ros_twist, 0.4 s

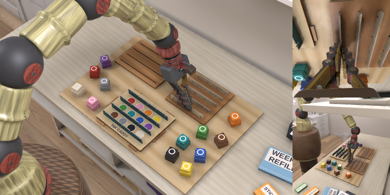R 532 -383 869, -18 -28 -94, 84 -53 0, 2. Base. Camera -449 -526 2109, 61 18 -77, 20 -98 -7

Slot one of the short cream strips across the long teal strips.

twist: {linear: {x: -0.011, y: 0.108, z: 0.093}, angular: {x: 0.00, y: 0.00, z: -0.69}}
gripper: {position: 0.000}
cmd_vel: {linear: {x: 0.000, y: 0.000}, angular: {z: 0.000}}
